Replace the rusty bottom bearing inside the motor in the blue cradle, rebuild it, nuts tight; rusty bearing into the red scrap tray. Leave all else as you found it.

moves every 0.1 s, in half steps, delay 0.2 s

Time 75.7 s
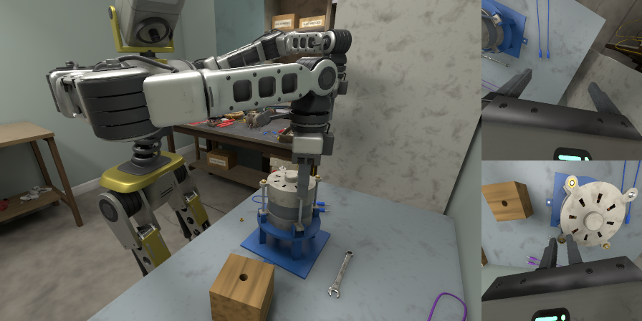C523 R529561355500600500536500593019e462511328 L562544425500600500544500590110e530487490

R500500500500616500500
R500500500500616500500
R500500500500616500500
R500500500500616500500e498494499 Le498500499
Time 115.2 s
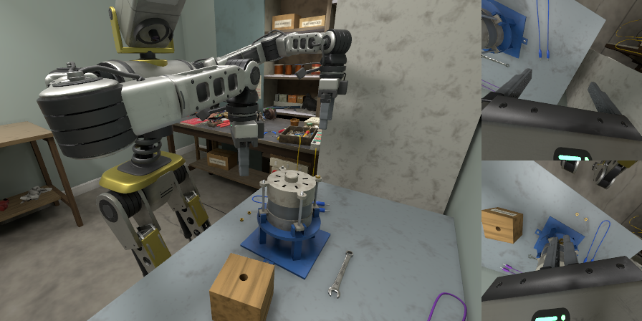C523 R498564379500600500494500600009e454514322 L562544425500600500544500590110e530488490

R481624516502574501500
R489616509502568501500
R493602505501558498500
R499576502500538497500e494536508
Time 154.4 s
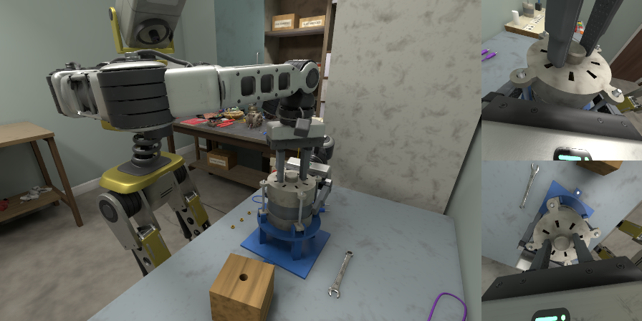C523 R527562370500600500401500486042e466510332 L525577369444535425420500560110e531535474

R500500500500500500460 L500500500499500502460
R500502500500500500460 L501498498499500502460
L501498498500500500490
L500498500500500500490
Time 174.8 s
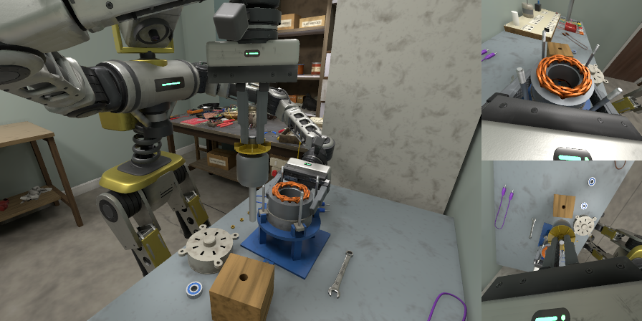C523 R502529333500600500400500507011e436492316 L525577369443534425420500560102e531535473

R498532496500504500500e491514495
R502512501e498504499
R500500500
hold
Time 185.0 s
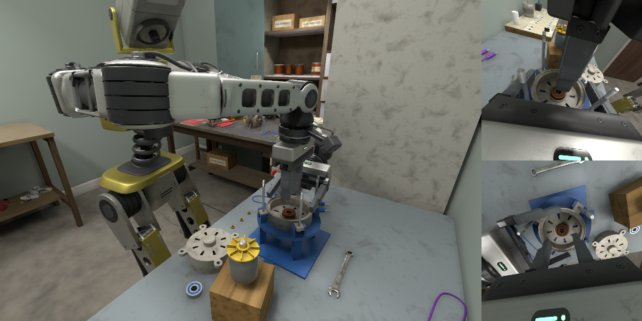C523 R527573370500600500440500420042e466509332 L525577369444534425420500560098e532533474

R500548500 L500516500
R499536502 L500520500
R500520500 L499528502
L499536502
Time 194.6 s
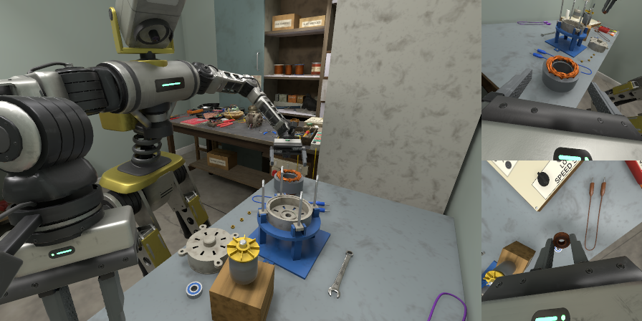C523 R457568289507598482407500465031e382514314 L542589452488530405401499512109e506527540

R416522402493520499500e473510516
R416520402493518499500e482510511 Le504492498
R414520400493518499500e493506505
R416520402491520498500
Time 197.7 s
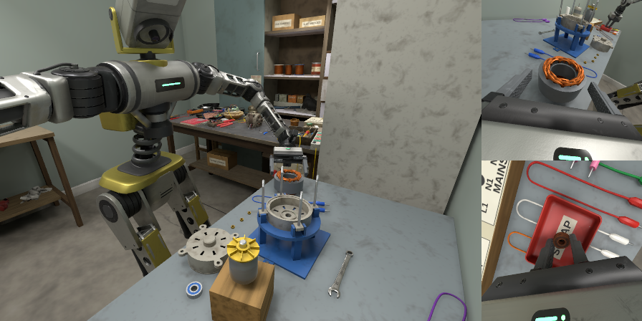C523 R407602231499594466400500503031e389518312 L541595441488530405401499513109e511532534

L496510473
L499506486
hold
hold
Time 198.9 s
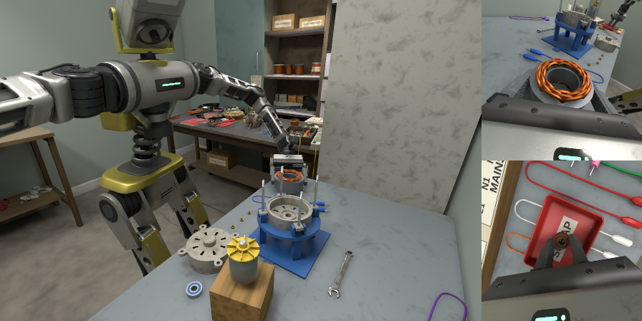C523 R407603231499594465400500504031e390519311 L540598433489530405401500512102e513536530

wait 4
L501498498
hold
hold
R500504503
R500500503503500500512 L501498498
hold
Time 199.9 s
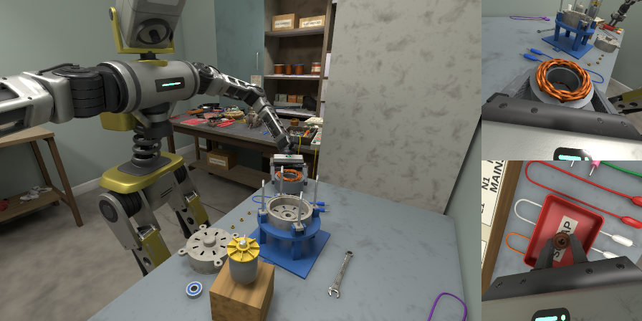C523 R407603231499594465400500503031e390519311 L540598433489530405401500512102e513536530

R500500500500500500500
hold
R499496502
R499484502
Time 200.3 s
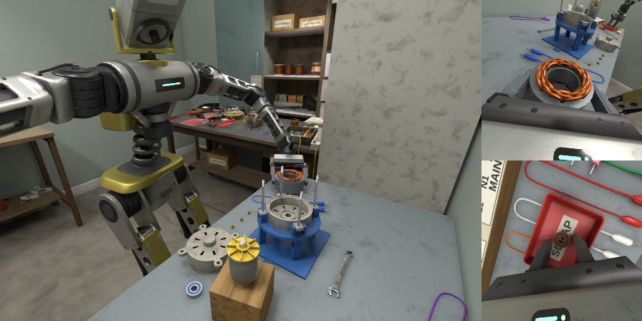C523 R407603231499594466400500503043e390519311 L540598433489530405401500512102e513536530

R502470501
R505456507
R511452518503500500500
R531462547508500499500
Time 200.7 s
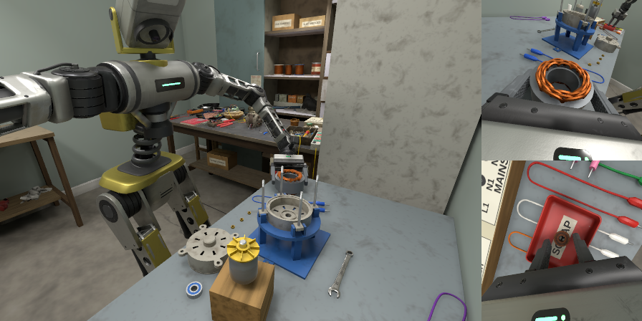C523 R407601231499594466400500503043e388517312 L540598433489531405401500512102e513536530

R552476578511500499500
R564486597511500499500
R569494607511500499500e471506515
R571502611514500499500
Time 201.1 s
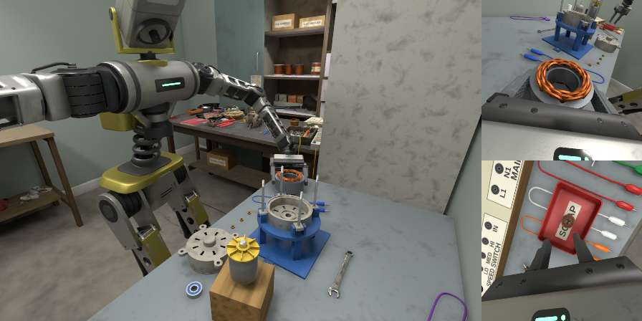C523 R414591241499596471400500503043e379515316 L540598433489531405401500512102e513536530

R573502612516500500500
R573502615516500500500
R573504615514500499500
R571504613514500499500
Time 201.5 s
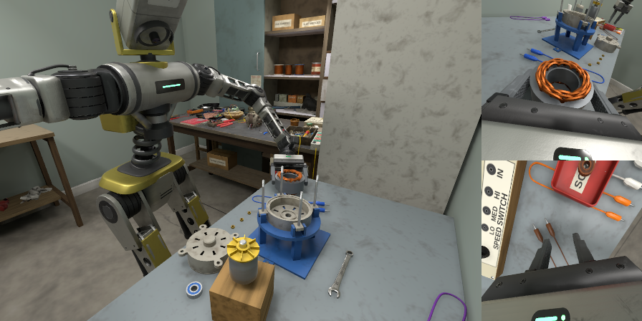C523 R429590265499598479400500503043e375516318 L540598433489531405401500512102e513536530

R573504615516500500500
R574504613516500500500
R571506611516500500500e552496476
R562514600514500499500e558492478 Le501494498
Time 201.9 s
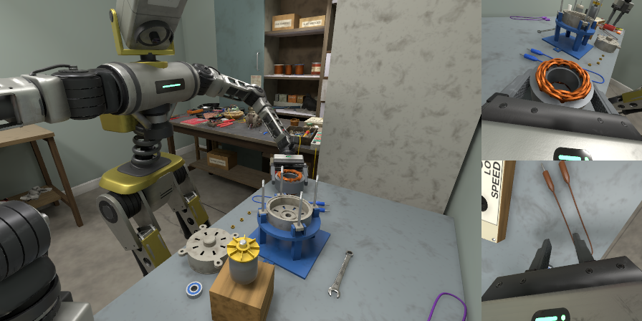C523 R445591289500599488400500503043e379515316 L540598433489530405401500512102e513536530

R553522582511500499500
R534524550507500498500
R513528524506500500500
R502518507
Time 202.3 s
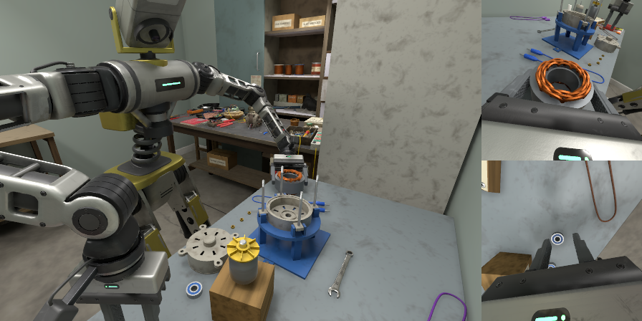C523 R459593311500600498400500504043e391515311 L540598433489530405401500512102e513536530

R500506500
hold
hold
hold
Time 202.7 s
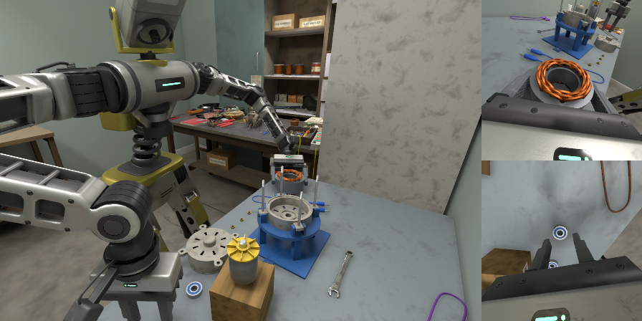C523 R461597314500600500400500504043e394515310 L540598433489530405401500512102e513536530

hold
hold
R498500499
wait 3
R501514498
R504528495
R503536497
R501532498
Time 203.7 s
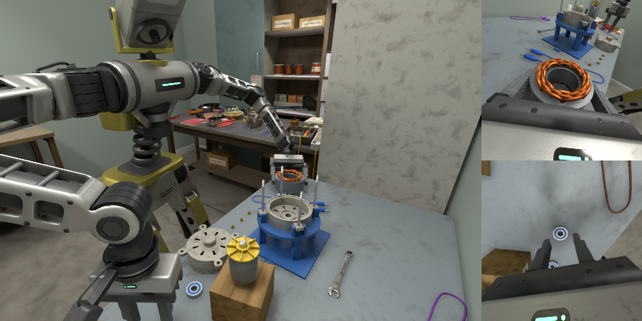C523 R461598313500600500400500504043e394515310 L540598433489530405401500512102e513536530

R500520500
hold
hold
R498500499500500500460
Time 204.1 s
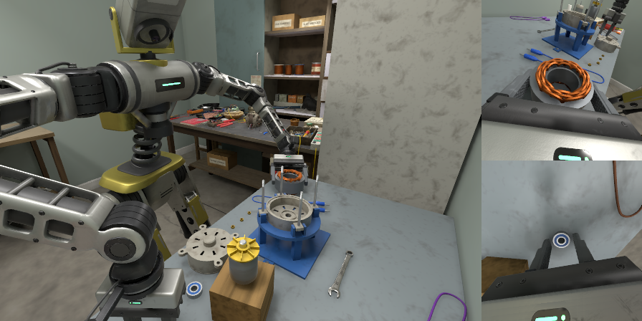C523 R461605313500600500400500503043e397517310 L540598433489530405401500512102e513536530

R498500499500500500460
R499500502500500500460
hold
R500500500
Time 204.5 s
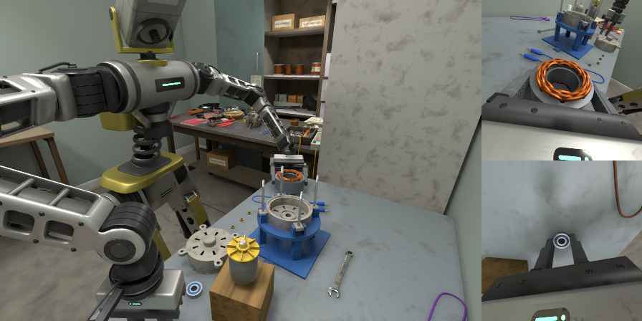C523 R461605313500600500400500503031e397517310 L540598433489530405401500512102e513536530

hold
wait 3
R500484500
R500466500500496500500
R503436503500490500500
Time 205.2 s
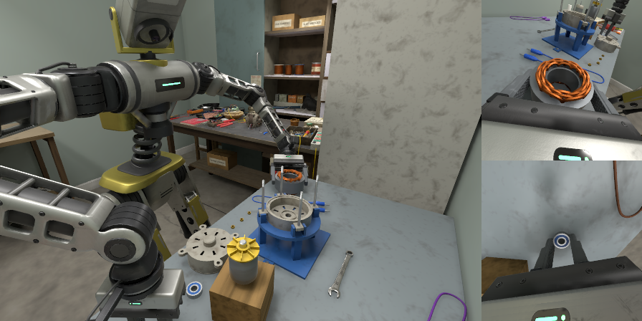C523 R461605313500600500400500503030e397517310 L540598433489530405401500512102e513536530

R509412508500484500500
R518400518500480500500
R531398529500478500500
R549408542500476500500
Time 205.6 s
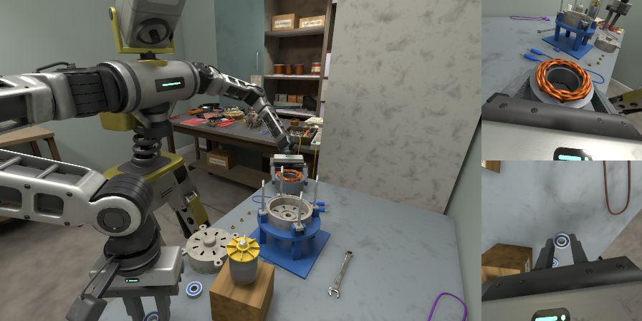C523 R462592314500600500400500496030e394515310 L540598433489530405401500512102e513536530

R562424553502476501500e569470490
R572444564502478501500
R579458570500478500500
R582466573500478500500
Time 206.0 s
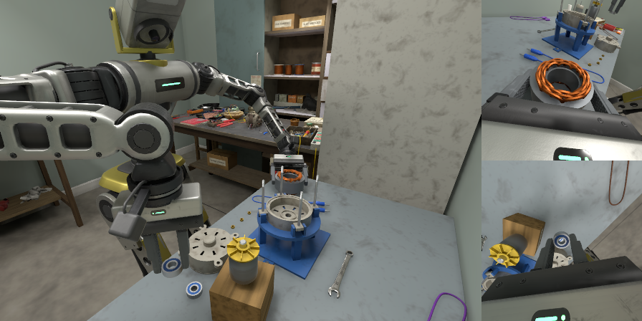C523 R470574321500600500402500481030e402510309 L540598433489530405401500512102e513536530

R582466573500478500500
R582466573501476498500
R582468573501476498500e600474530
R582468573501478498500e598474539
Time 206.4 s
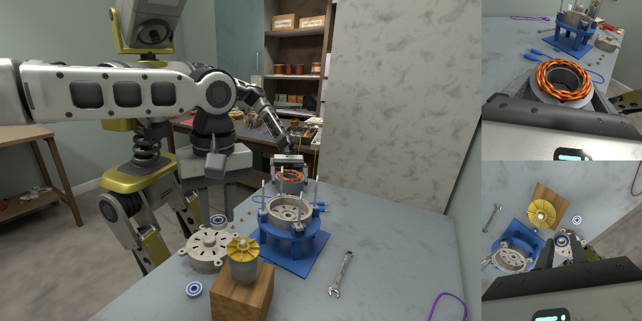C523 R488564336499600500406499465030e424504310 L540598433489530405401500512102e513536530

R582468573500478497500e594478546
R584472574500478497500e591482554
R582478573500478500500
R573498565500480500500
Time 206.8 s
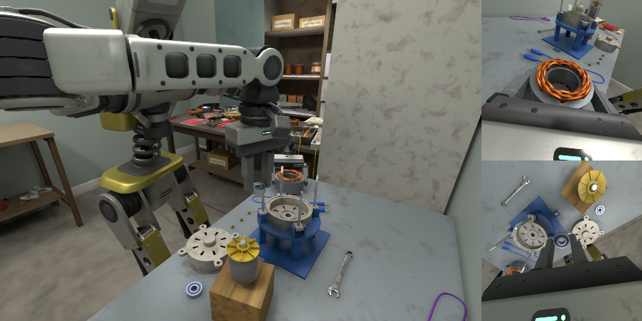C523 R508556354500600500415500447030e446499318 L540598433489530405401500512102e513536530

R561524555501482498500
R537556531501486498500
R514584512498492499500
R503598503
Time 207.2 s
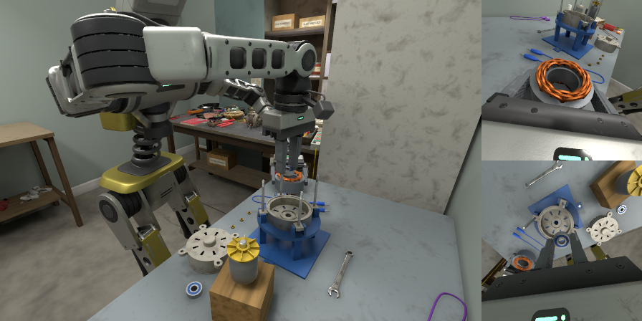C523 R523555368499600500423499436030e463499331 L540598433489530405401500512102e513536530

R500596500
R498572499501500498500
R498544499
R498520499
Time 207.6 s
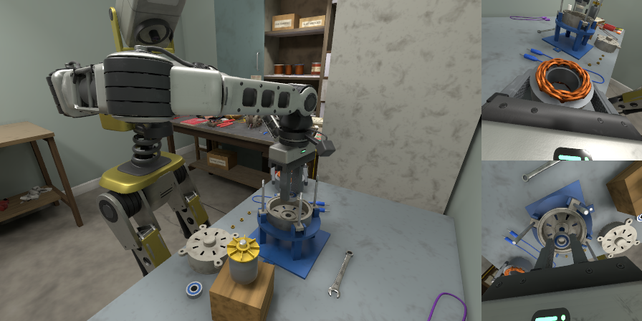C523 R527576371500600500427499432030e467509333 L540598433489530405401500512102e513536530

hold
hold
hold
R499504502
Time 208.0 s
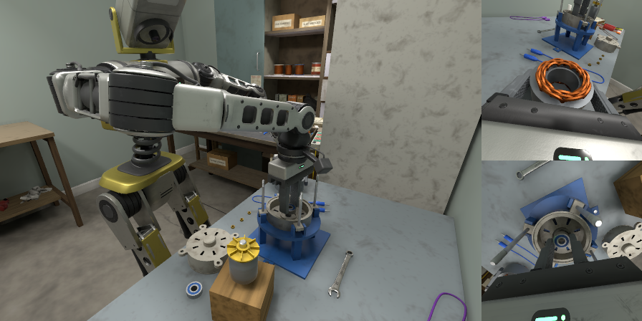C523 R526582370500600500427500432030e467512332 L540598433489530405401500512102e513536530

R497508503
R497508503
R500508500
R500510500
R500510500
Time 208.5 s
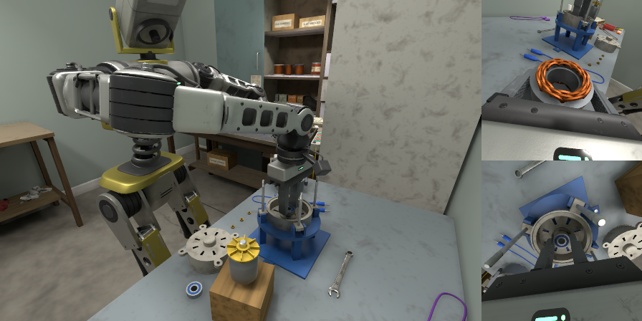C523 R526583371500600500427500432030e467513332 L540598433489530405401500512102e513536530

hold
hold
R498506499
R498508499
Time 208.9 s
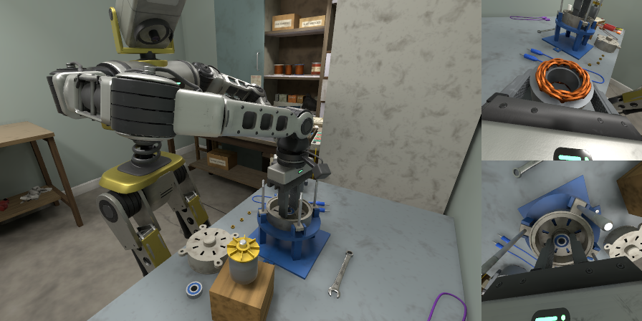C523 R526585371500600500427500432030e467513333 L540598433489530405401500512102e513536530

R498512499
R500514500499496502500
R500514500499480502500
R498514499500464500500
R497512500502454501500
R497510500502456501500
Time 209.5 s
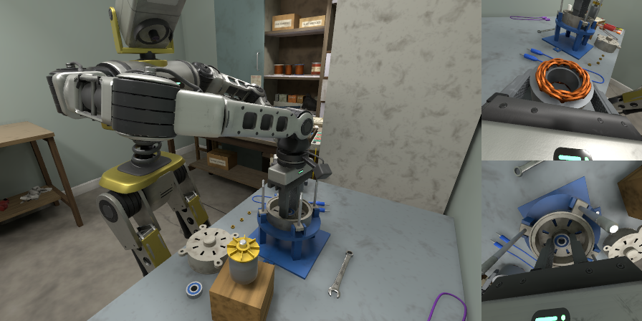C523 R526585371500600500431500428030e467514333 L540598433489530405401500512102e513536530

R499510502500470500500
hold
hold
R499516502
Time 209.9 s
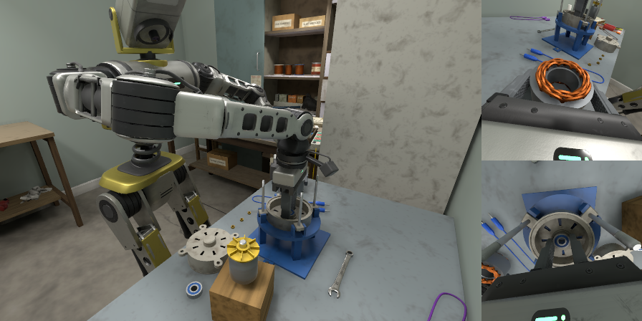C523 R526585371500600500453500412030e467514333 L540598433489530405401500512102e513536530

R499522502
R499526502
R499530502
R497532500
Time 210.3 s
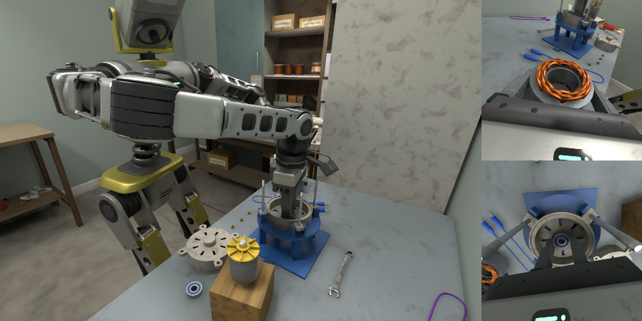C523 R526585371501600500454500411030e467514333 L540598433489531405401500512102e513536530

hold
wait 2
R499514502
R499502502502498501512
R499500502
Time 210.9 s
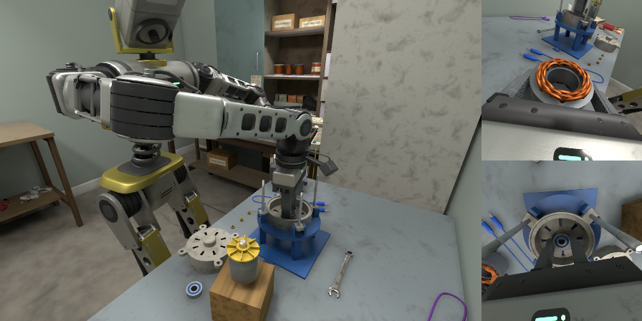C523 R526586371501600499454500411030e467514333 L540598433489531405401500512102e513536530

hold
R499498502
hold
hold
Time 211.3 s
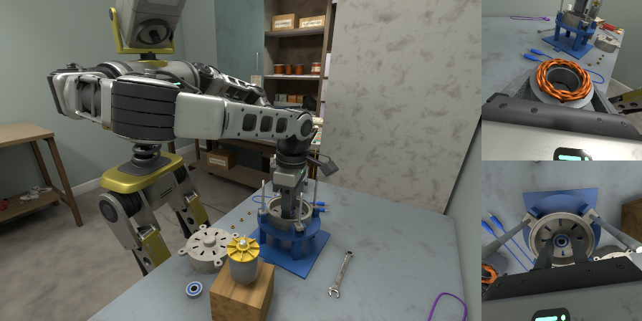C523 R526586371501600500455500411043e467514333 L540598433489530405401500512102e513536530

R498498499 L500494500
R500488500 L500482500
R500470500 L499464502500502500500
R500442500 L497438500500508500500
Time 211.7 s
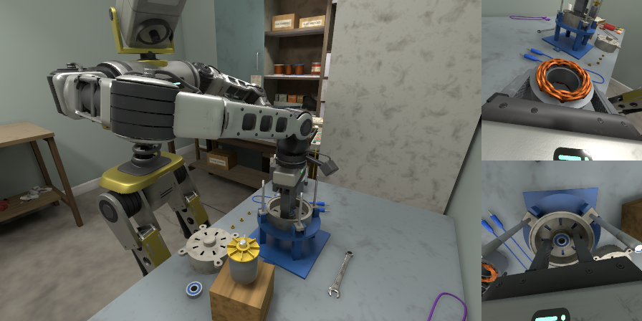C523 R526585371500600500455500411042e467514332 L540598433489531406401500512102e513536530

R498418499 L497414497497512500500
R498406499e493446499 L497402492497514500500
R497408497500502503497e495448503 L493402486498514499500
R492426491500512503500 L491404477498514499500
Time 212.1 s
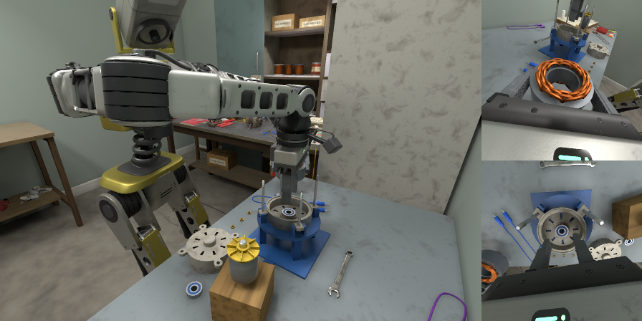C523 R526571371501600500455500411042e466509332 L540584432483531406402500518102e513530533

R484448476500526500495 L490408465498514499500
R466470445500546500500 L489416451498514499500e524476478
R450482420500562500493 L487424439499516502500
R439494406500572500500 L484438426499514502500
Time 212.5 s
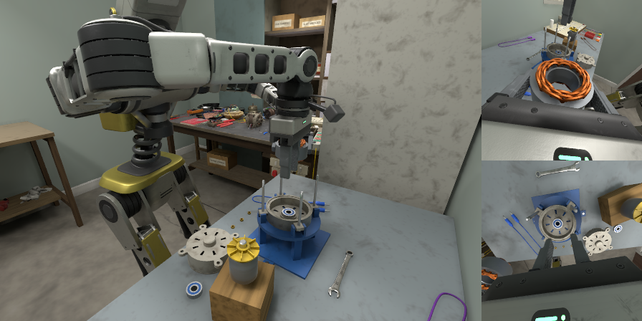C523 R524557368500600500446500416034e463500330 L538566428474531409404500527102e514523533

R435500400500576500500 L484452418498514499500
R434504396500576500500 L483460415498514499500
R435506400500576500500 L483462412498514499500
R443516412500568503500 L483464412498512499500e538486422
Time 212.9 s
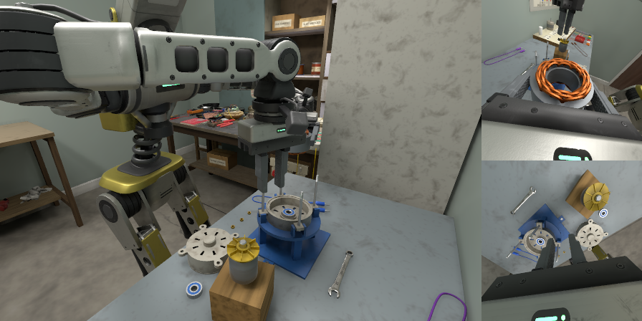C523 R510555346501600500408501460027e446499318 L534552410462531413408500540102e523520523

R455524430500556503500 L482466413498512499500e533484418
R473528458499538502500 L483468412497514500500e528488411
R487526484500520500500 L483472412499514502500e522496406
R498514496 L482484413500514500500e515502405
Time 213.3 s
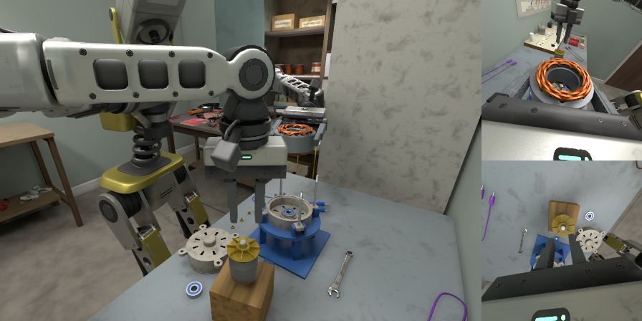C523 R499559328500600500400500507027e430501311 L530545390454531417413501549102e531517506

R500504500 L484502420498512499500e508506410
L488532443498510499500
L495558469498506499500
L498580490
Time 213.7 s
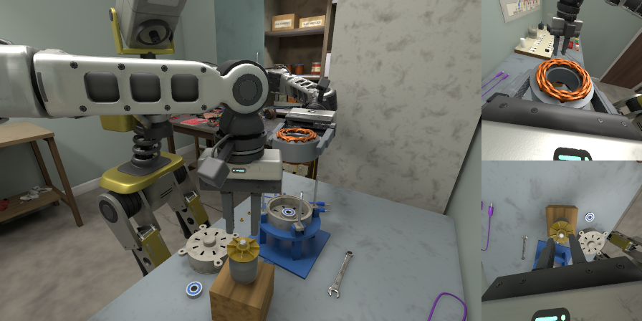C523 R498562327500600501401500512027e428503311 L527543373446531422418501557102e535517485

L498582499499500502500
L498564499
L498540499
L500516500
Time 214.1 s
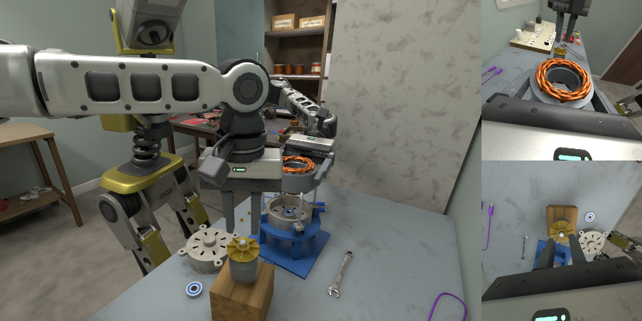C523 R498562327500600501401500512027e428503311 L526559369444531423420502560102e534527478

L500504503
hold
hold
L500496500
hold
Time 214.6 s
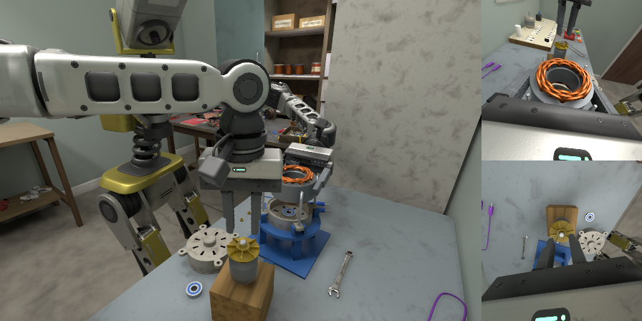C523 R498562327500600501401500512027e428503311 L526565369444531423420502560102e533531477

R499508502 L495500496
R499522502 L489510491
R498532499 L488524490
R498534499 L494534495
R499526502e503502500 L498532499
L500522500
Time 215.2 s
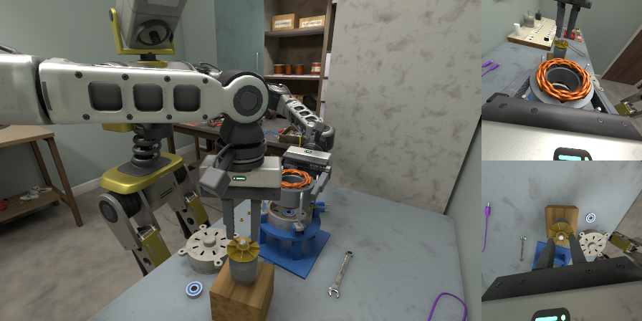C523 R498566327500600501401500512027e428505311 L524568367444531423420501560102e532533475

R502500501498500499500 L500510500
R500500500 L499502502
hold
hold
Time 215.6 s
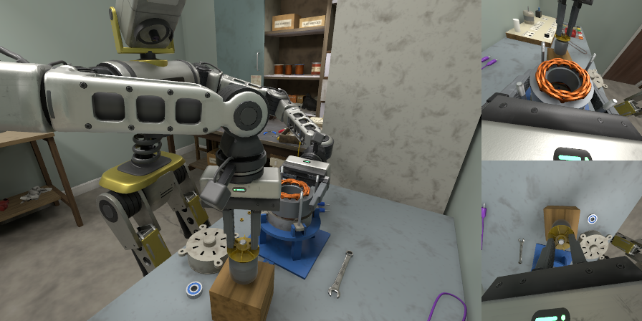C523 R498569327500600500401500512027e429505311 L524574367444530423420502560102e531536474

R500500500500500500473
hold
hold
hold
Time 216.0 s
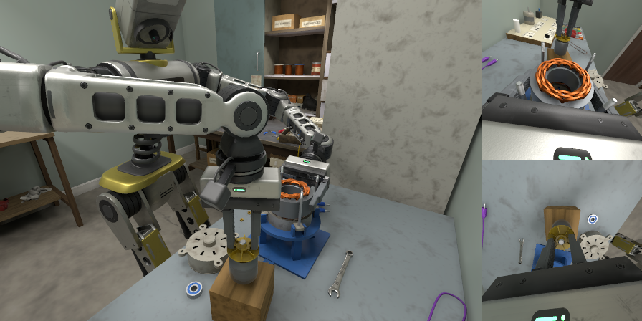C523 R498569327500600500401500512026e429505311 L524574367444530423420502560102e531536474

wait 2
L499504502
L500508500
L498512499
L498514499
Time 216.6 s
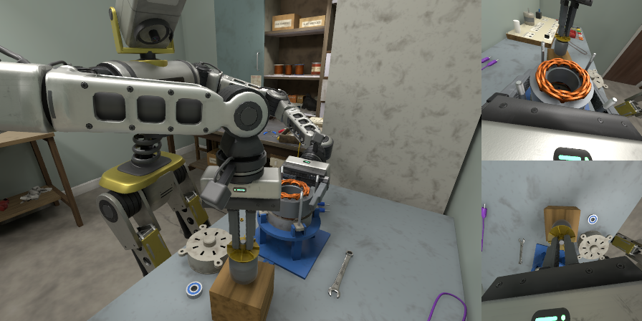C523 R498569327500600500401500512011e429505311 L524574367444529423420502560102e531536474

L498514499
L498514499
hold
hold
L498506499
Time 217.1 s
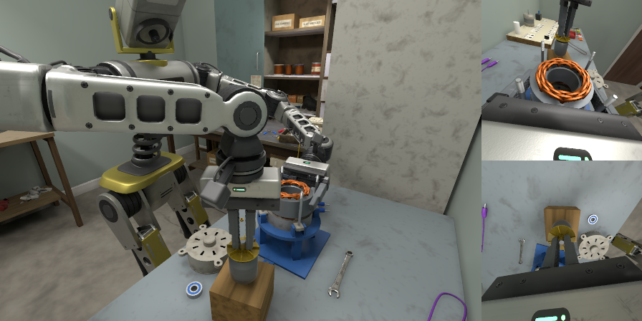C523 R498569327500600500401500512011e429505311 L524574367444528423420503560102e530537474

L498500499
L500498500
hold
L499500502
hold
